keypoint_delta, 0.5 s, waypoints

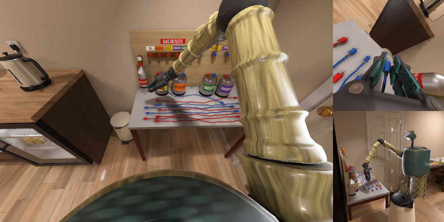R -127 509 727, -79 61 3, -30 -42 86, 19. Base. Camera 686, 0 72 69, 100 0 0

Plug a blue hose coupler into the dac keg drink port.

R541417512513514526512519476 B500500500
